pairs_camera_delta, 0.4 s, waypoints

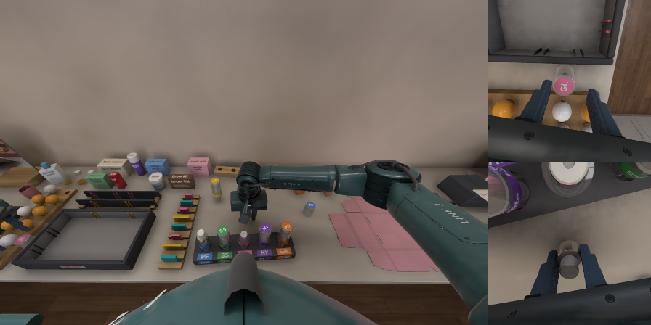R 14 191 575, 0 75 66, -100 4 -4, 28. L -687 222 480, -1 75 66, -20 64 -74, 48. Base. Head 0 41. Camera 1407, 0 -75 -66

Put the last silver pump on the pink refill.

R: position x=-2 y=-79 z=-90 rotation rx=-0.2 ry=-11.4 rz=-10.4 grip=-8 | L: position x=+0 y=+0 z=+0 | base forward=+0 left=+0 turn_left=+0.0
